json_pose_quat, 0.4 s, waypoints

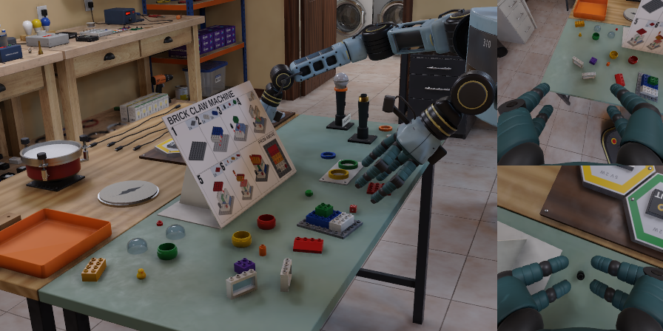R 627 -487 64, 45 -6 -89, -13 -99 0, 25, tips 19 -21 109, 19 20 109, -19 20 109, -19 -20 109. L 442 358 258, 66 -21 -72, -30 -95 0, 85, tips 19 50 131, 19 -51 131, -19 -50 131, -19 50 131. Base. Camera 685 1376 669, -2 -94 -35, -100 4 -4
{"right": {"position": [0.627, -0.487, 0.064], "rotation": [0.014, 0.970, -0.062, 0.235], "gripper": 0.025, "thumb": [0.019, -0.021, 0.109], "index": [0.019, 0.020, 0.109], "middle": [-0.019, 0.020, 0.109], "ring": [-0.019, -0.020, 0.109]}, "left": {"position": [0.442, 0.358, 0.258], "rotation": [0.058, 0.916, -0.143, 0.371], "gripper": 0.085, "thumb": [0.019, 0.050, 0.131], "index": [0.019, -0.051, 0.131], "middle": [-0.019, -0.050, 0.131], "ring": [-0.019, 0.050, 0.131]}, "base": [0.000, 0.000, 0.000]}

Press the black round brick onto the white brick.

{"right": {"position": [0.627, -0.487, 0.019], "thumb": [0.019, -0.021, 0.110], "index": [0.019, 0.021, 0.109], "middle": [-0.019, 0.021, 0.109]}}
